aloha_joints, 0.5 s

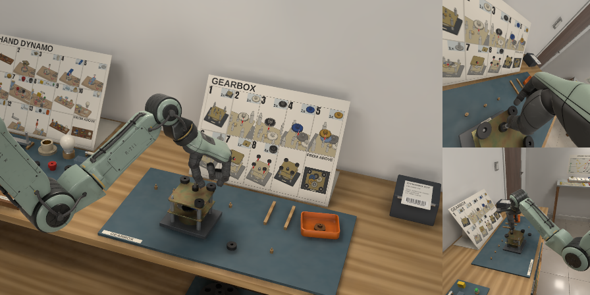R joints 35 20 99 -18 -86 26, 553 -385 986, 0 -1 -100, 43 -90 1, 16, tips 20 32 148, 20 81 150, 8 53 85, -14 48 79. Torso joints 735. Camera -777 -712 1944, 83 19 -53, 25 -97 4
[0.605, 0.350, 1.734, -0.316, -1.503, 0.448, 0.14, 0.020, 0.032, 0.148, 0.020, 0.081, 0.150, 0.008, 0.053, 0.085, -0.014, 0.048, 0.079, 0.735]

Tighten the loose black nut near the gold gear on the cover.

[0.788, 0.356, 1.703, 0.223, -1.440, -0.318, 0.14, 0.020, 0.031, 0.149, 0.020, 0.080, 0.150, 0.008, 0.053, 0.090, -0.014, 0.048, 0.080, 0.735]
